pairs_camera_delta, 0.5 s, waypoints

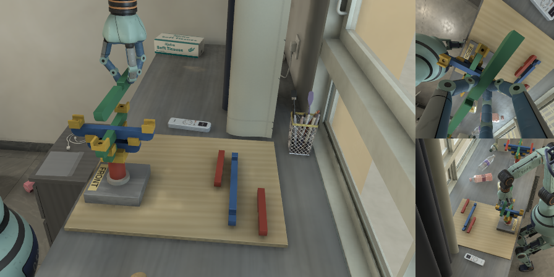R -189 -142 877, -5 86 50, 100 8 -4, 10, tips 0 -19 146, 5 9 142, -5 9 143. Base. Camera 1466, 3 -84 -54

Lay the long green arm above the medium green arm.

position x=-30 y=+23 z=+10 rotation rx=-0.4 ry=-0.4 rz=+0.7 grip=+9 thumb thumb_x=+0 thumb_y=+30 thumb_z=-19 index index_x=-23 index_y=-19 index_z=-22 middle middle_x=+24 middle_y=-19 middle_z=-23
